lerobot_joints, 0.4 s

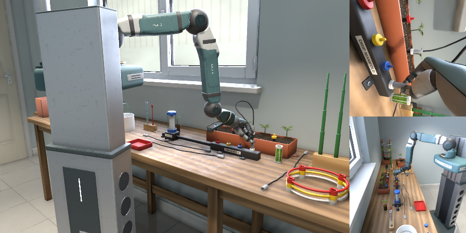R joints 54 75 100 -52 -51, 389 -485 83, -11 -65 -75, 96 -27 10, 0, tips 13 38 124, 16 57 127, 6 45 63. Torso joints 792. Base. Camera -791 -603 459, 90 37 -22, 37 -93 -2
{"j1.pos": 54.2, "j2.pos": 74.9, "j3.pos": 99.7, "j4.pos": -51.9, "j5.pos": -51.0, "grip.pos": 0, "thumb_x.pos": 12.6, "thumb_y.pos": 38.4, "thumb_z.pos": 123.9, "index_x.pos": 15.7, "index_y.pos": 57.2, "index_z.pos": 126.7, "middle_x.pos": 6.1, "middle_y.pos": 44.7, "middle_z.pos": 63.1, "t1.pos": 792.4, "forward.pos": 0.0, "left.pos": 0.0, "turn_left.pos": 0.0}

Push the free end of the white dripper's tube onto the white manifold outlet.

{"j1.pos": 54.2, "j2.pos": 74.5, "j3.pos": 100.0, "j4.pos": -51.4, "j5.pos": -51.4, "grip.pos": 16, "thumb_x.pos": 15.0, "thumb_y.pos": 24.5, "thumb_z.pos": 124.0, "index_x.pos": 14.4, "index_y.pos": 69.1, "index_z.pos": 125.1, "middle_x.pos": 6.1, "middle_y.pos": 43.3, "middle_z.pos": 73.4, "t1.pos": 792.6, "forward.pos": 0.0, "left.pos": 0.0, "turn_left.pos": 0.0}
